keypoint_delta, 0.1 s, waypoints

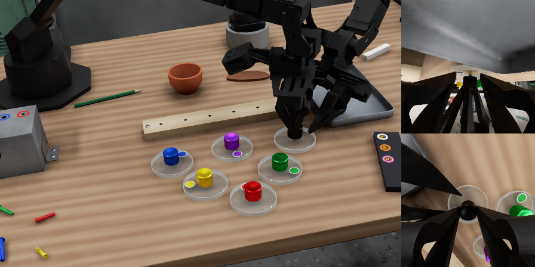R 113 504 722, 0 100 0, -26 0 -97, 23. L 132 515 744, -58 58 -57, 70 0 -72, 36. Camera 1258, -5 57 82, 100 9 0

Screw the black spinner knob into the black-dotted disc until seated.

R499500500493499509509499490 L500499499503501498497502505
